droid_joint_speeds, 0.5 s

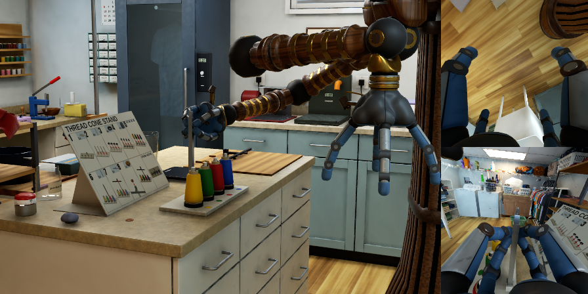R joints 44 62 -101 99 -19 19 -151, 700 121 1098, 22 98 -3, 74 -19 -64, 13, tips 0 -16 177, 17 5 177, 3 16 177, -14 -4 176. L joints 27 84 86 119 -87 -97 -55, 150 747 1098, 0 0 -100, 0 -100 0, 195, tips 0 110 179, 110 0 179, 0 -110 179, -110 0 179. Torso joints 404. Base. Camera 248 2052 1376, 18 -97 -17, -98 -18 0

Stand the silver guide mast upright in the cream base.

[0.00, -0.09, 0.01, -0.06, -0.12, 0.05, 0.03, 1.00, 0.000, 0.000, 0.000, 0.000, 0.000, 0.000, 0.000, 0.000, 0.000, 0.000, 0.000, 0.000, 0.00, 0.00, 0.00, 0.00, 0.00, 0.00, 0.00, 0.00, 0.000, 0.000, 0.000, 0.000, 0.000, 0.000, 0.000, 0.000, 0.000, 0.000, 0.000, 0.000, -0.002, 0.000, 0.000, 0.000]
